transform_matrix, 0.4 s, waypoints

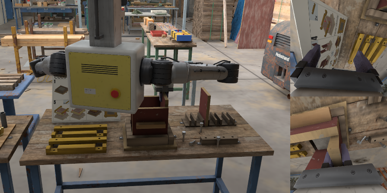R 329 -207 222, 0 0 -100, 30 -95 0, 18. L 450 199 288, 4 -13 -99, -95 -31 0, 94. Camera -1210 -423 826, 91 19 -36, 21 -98 2
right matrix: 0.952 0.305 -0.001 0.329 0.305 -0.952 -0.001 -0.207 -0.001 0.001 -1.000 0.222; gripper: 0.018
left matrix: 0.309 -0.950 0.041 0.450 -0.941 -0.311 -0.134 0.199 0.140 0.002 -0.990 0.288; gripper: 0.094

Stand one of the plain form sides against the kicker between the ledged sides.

right matrix: 0.953 0.304 -0.003 0.330 0.304 -0.953 -0.006 -0.208 -0.004 0.005 -1.000 0.188; gripper: 0.000
